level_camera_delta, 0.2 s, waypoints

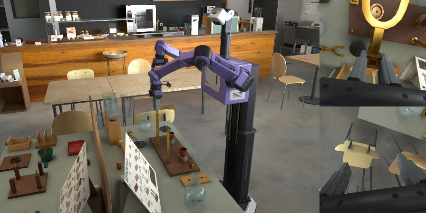R -23 528 2065, -10 99 11, -72 0 -70, 94. L -30 631 1634, 1 100 0, 28 0 -96, 26. Base. Camera 917, -1 36 93, 100 2 0

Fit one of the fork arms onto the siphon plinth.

R501499500 L500515501500500500475
